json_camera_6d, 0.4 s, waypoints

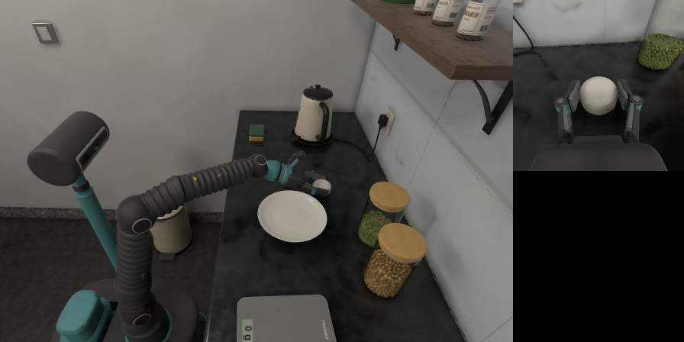R 224 48 984, 95 27 16, -5 63 -77, 61. Camera 1593, 1 -77 -63
{"arm": {"position": [0.224, 0.048, 0.984], "rotation": [0.310, -0.727, -0.612, -0.051, 0.630, -0.775], "gripper": 0.061}}

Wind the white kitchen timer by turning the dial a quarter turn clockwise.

{"arm": {"position": [0.225, 0.054, 0.988], "rotation": [0.311, -0.727, -0.612, -0.050, 0.630, -0.775], "gripper": 0.051}}
